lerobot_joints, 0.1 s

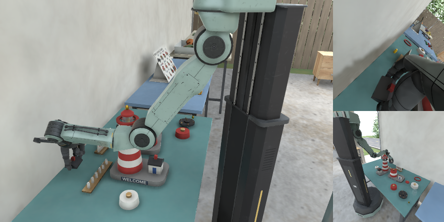R joints 21 28 67 -37 -96 90, 574 -327 79, 0 0 -100, -43 -90 0, 62, tips 20 16 149, 30 96 150, 8 96 150, -13 50 69. Torso joints 661. Base. Camera 475 758 810, -28 -86 -42, -95 30 1
{"j1.pos": 21.4, "j2.pos": 28.1, "j3.pos": 67.2, "j4.pos": -37.1, "j5.pos": -96.5, "j6.pos": 90.0, "grip.pos": 53, "thumb_x.pos": 19.6, "thumb_y.pos": 15.8, "thumb_z.pos": 148.9, "index_x.pos": 30.5, "index_y.pos": 96.4, "index_z.pos": 150.1, "middle_x.pos": 8.4, "middle_y.pos": 96.5, "middle_z.pos": 149.8, "ring_x.pos": -13.4, "ring_y.pos": 49.7, "ring_z.pos": 68.9, "t1.pos": 661.1, "forward.pos": 0.0, "left.pos": 0.0, "turn_left.pos": 0.0}

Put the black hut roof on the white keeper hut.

{"j1.pos": 23.4, "j2.pos": 24.0, "j3.pos": 79.3, "j4.pos": -37.6, "j5.pos": -100.1, "j6.pos": 81.5, "grip.pos": 41, "thumb_x.pos": 20.6, "thumb_y.pos": 26.2, "thumb_z.pos": 148.4, "index_x.pos": 30.7, "index_y.pos": 90.9, "index_z.pos": 149.3, "middle_x.pos": 8.2, "middle_y.pos": 91.5, "middle_z.pos": 149.0, "ring_x.pos": -13.4, "ring_y.pos": 51.6, "ring_z.pos": 67.2, "t1.pos": 661.1, "forward.pos": 0.0, "left.pos": 0.0, "turn_left.pos": 0.0}
